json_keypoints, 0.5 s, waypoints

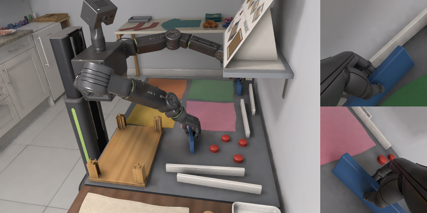R 521 -247 42, 0 0 -100, 96 28 0, 8, tips 14 26 104, 19 47 106, 4 47 104, -11 46 101, -23 44 92. L 736 251 43, 0 0 -100, -100 3 0, 8, tips 15 -27 105, 21 -49 105, 3 -47 105, -11 -46 102, -23 -44 91. Base. Camera 611 -1104 713, -21 83 -52, 98 20 -7
{"right": {"points": [520.9, -247.5, 162.2, 507.3, -251.0, 42.2, 534.4, -243.2, 42.2], "thumb": [14.1, 26.2, 104.4], "index": [18.9, 47.3, 105.9], "middle": [4.0, 46.7, 104.3], "ring": [-10.7, 46.1, 101.2], "little": [-23.4, 43.9, 91.6]}, "left": {"points": [735.7, 250.9, 163.0, 721.8, 251.8, 42.9, 749.7, 251.0, 43.0], "thumb": [15.3, -27.4, 104.9], "index": [20.9, -48.9, 105.4], "middle": [3.0, -47.0, 105.2], "ring": [-10.7, -45.8, 102.2], "little": [-22.8, -44.0, 91.2]}, "base": [0.0, 0.0, 0.000]}

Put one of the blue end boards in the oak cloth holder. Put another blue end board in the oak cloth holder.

{"right": {"points": [515.1, -247.2, 221.5, 506.2, -250.4, 101.4, 525.3, -244.4, 101.5], "thumb": [14.0, 54.1, 91.5], "index": [15.9, 27.8, 96.7], "middle": [3.4, 41.2, 101.6], "ring": [-9.7, 44.1, 101.3], "little": [-23.1, 42.7, 91.3]}, "left": {"points": [714.4, 244.8, 225.8, 704.6, 246.1, 105.8, 724.5, 244.5, 105.8], "thumb": [15.1, -57.9, 90.8], "index": [16.9, -31.9, 97.4], "middle": [3.8, -37.8, 100.6], "ring": [-9.7, -42.8, 101.2], "little": [-22.8, -45.0, 91.2]}, "base": [0.1, -0.1, 0.000]}
